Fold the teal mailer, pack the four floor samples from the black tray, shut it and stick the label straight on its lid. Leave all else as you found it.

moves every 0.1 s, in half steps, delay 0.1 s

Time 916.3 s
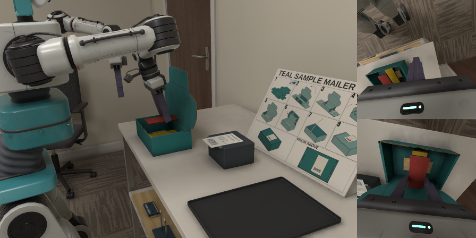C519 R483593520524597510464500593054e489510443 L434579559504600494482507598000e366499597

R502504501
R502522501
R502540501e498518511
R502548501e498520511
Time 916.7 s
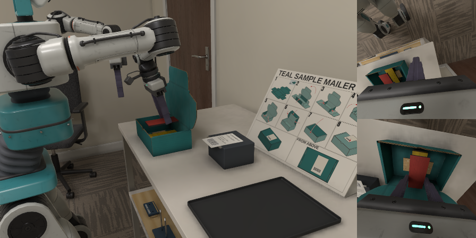C519 R484596520524597509464500593054e489511444 L434579559504600494482507598000e366499597

R502546501e500518504
R500536500e500520504
R500524500e499514506
R500518500e499512506
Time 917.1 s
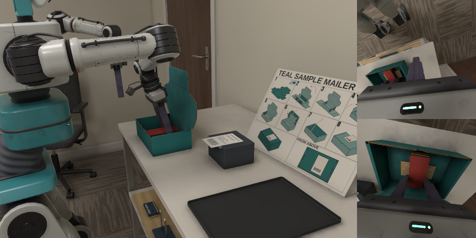C519 R484605520524597509464500593054e488516445 L434579559504600494482507598000e366499597

R501518498
hold
hold
hold
R500500500
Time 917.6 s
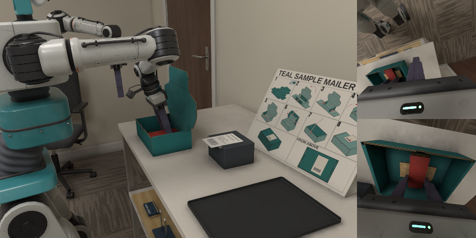C519 R484607520524597510464500593054e488517446 L434579559504600494482507598000e366498597

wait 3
R500500500500500500510 L516484496497512494536
R500498500 L534470490494524487500
R497478498 L542464488493530484500
R493450496 L543464486493532484500
